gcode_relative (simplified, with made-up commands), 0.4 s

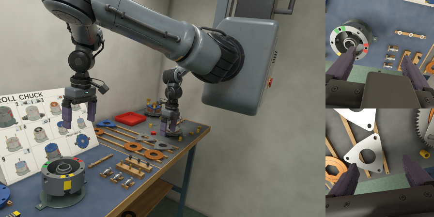R 324 -184 936, 0 0 -100, -8 -100 0, 87. L 447 294 1074, 0 0 -100, 0 -100 0, 94. Base. Camera -132 829 1376, 43 -86 -28, -87 -48 14

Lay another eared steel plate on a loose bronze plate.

T1 G91 G1 X-1.0 Y3.1 Z-34.1 A-0.1 B-0.3 C-0.1 S33.6
